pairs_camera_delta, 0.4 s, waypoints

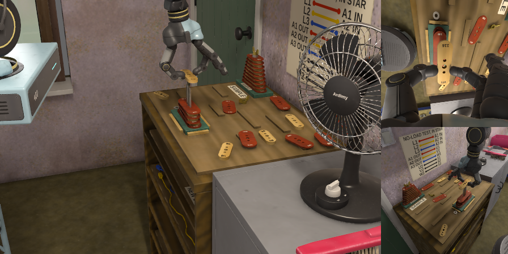R -2 -156 1451, 17 87 46, 94 -28 19, 23, tips 0 -26 158, 30 101 173, 0 21 160, -30 100 174. Camera 642, -1 -91 -42

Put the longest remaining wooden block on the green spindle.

position x=-1 y=+9 z=+4 rotation rx=+0.7 ry=+0.4 rz=-0.8 grip=-14 thumb thumb_x=+0 thumb_y=+2 thumb_z=-1 index index_x=+0 index_y=+0 index_z=+0 middle middle_x=+0 middle_y=-4 middle_z=-2 ring ring_x=+0 ring_y=+0 ring_z=+0
